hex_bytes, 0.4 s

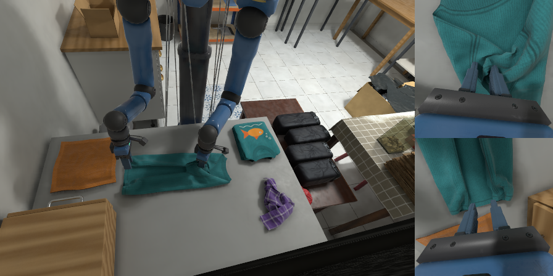R -260 808 429, 5 97 -23, 13 -24 -96, 30. L 67 873 490, 0 100 0, -33 0 -94, 27. Base. Camera 900, 8 81 59, 99 -10 0

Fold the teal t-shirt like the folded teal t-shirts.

800800800800800800AF28008008008027FF809D09800800800
